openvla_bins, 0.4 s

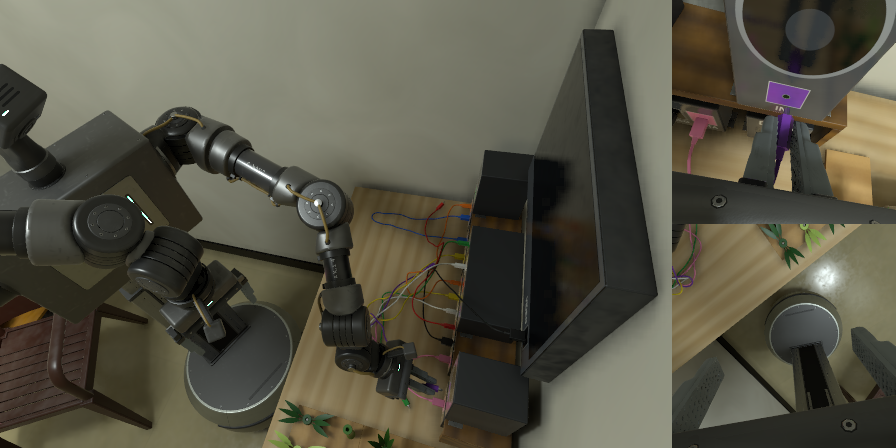R -195 171 676, 13 58 80, -66 66 -37, 110. L 205 356 850, 81 50 31, -29 80 -53, 13. Base. Camera 1084, -13 -58 -80

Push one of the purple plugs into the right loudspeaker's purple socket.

128 128 128 128 128 128 255 131 129 128 128 128 128 0 128 128 128
